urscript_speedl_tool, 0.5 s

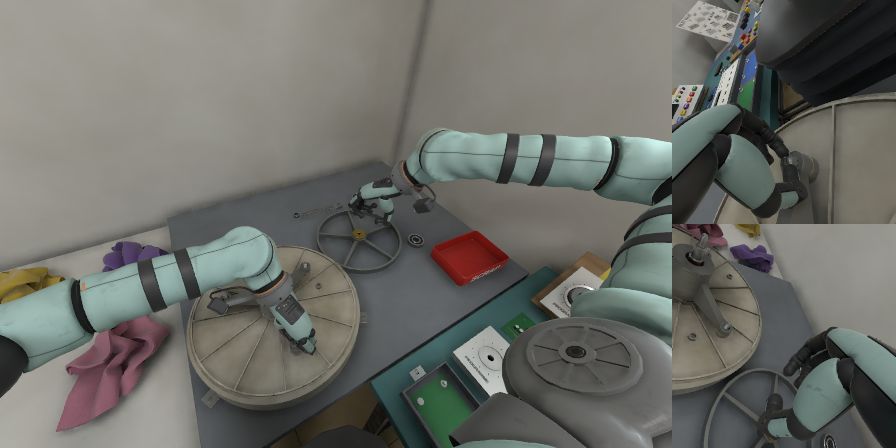R 87 370 413, 0 100 0, -90 0 43, 13, tips 14 22 91, 14 57 91, 5 37 62. L -50 493 204, 0 100 0, -82 0 57, 4, tips 15 -26 90, 15 -48 91, 5 -37 61. Base. Head -30 38. Camera 561, 3 68 73, 100 -4 0

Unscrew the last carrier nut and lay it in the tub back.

speedl(in_tool([0.001, 0.000, 0.000, 0.00, 0.00, 0.00]), a=5) # right
rq_move(214) # right
set_thumb([0.000, 0.000, 0.000]) # right
set_index([0.000, 0.000, 0.000]) # right
set_middle([0.000, 0.000, 0.000]) # right
speedl(in_tool([0.000, 0.005, 0.001, -0.02, 0.01, -1.49]), a=5) # left
rq_move(255) # left
set_thumb([0.000, 0.001, 0.002]) # left
set_index([-0.001, -0.001, 0.002]) # left
set_middle([0.000, 0.000, -0.006]) # left
set_base([0.000, 0.000, 0.000])
set_head([0.00, 0.00])
